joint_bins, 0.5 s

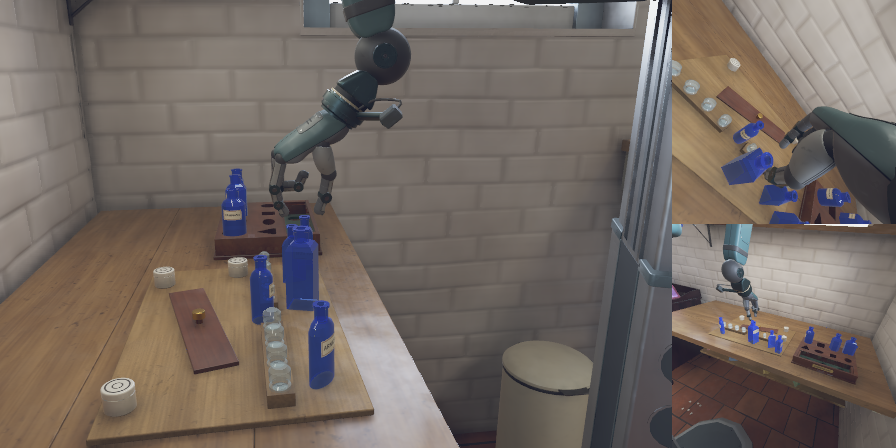R joints -17 68 129 -55 -13, 413 118 963, 6 -12 -99, 89 47 0, 21, tips 15 22 125, 16 72 125, 7 44 74. Torso joints 947. Camera 145 840 1159, 28 -92 -28, -96 -29 0

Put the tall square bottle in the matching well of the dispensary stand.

128 149 111 124 128 56 128 128 128 128 128 128 128 128 128 128
